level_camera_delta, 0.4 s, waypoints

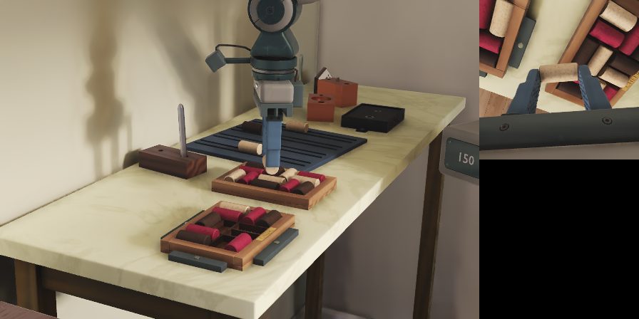R 54 345 1131, 0 100 1, -8 -1 100, 43. Base. Camera 1248, 1 30 95, 100 -2 0

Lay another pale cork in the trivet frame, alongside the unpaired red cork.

R448507358499541501494
